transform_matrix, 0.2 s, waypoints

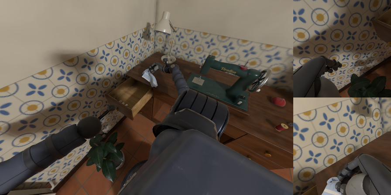R 501 -678 845, 68 50 -53, 65 -75 13, 0, tips 15 40 123, 21 55 126, 4 54 125, -12 49 122, -28 50 109. L 433 -82 838, 0 0 -100, -100 0 0, 96, tips 15 12 123, 21 -106 124, 4 -106 125, -13 -107 122, -28 -104 102. Camera 95 -64 1347, 37 -53 -76, -82 -58 0
right matrix: 0.328 0.652 0.684 0.501 0.437 -0.746 0.502 -0.678 0.838 0.134 -0.529 0.845; gripper: 0.000; thumb: 0.015 0.040 0.123; index: 0.021 0.055 0.126; middle: 0.004 0.054 0.125; ring: -0.012 0.049 0.122; little: -0.028 0.050 0.109
left matrix: 0.001 -1.000 0.001 0.433 -1.000 -0.001 0.001 -0.082 -0.001 -0.001 -1.000 0.838; gripper: 0.096; thumb: 0.015 0.012 0.123; index: 0.021 -0.106 0.124; middle: 0.004 -0.106 0.125; ring: -0.013 -0.107 0.122; little: -0.028 -0.104 0.102

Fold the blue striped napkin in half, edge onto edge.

right matrix: 0.355 0.650 0.672 0.527 0.450 -0.749 0.487 -0.688 0.819 0.130 -0.559 0.832; thumb: 0.017 0.057 0.116; index: 0.021 0.045 0.122; middle: 0.005 0.050 0.123
left matrix: 0.001 -1.000 0.000 0.433 -1.000 -0.001 0.000 -0.082 0.000 0.000 -1.000 0.837
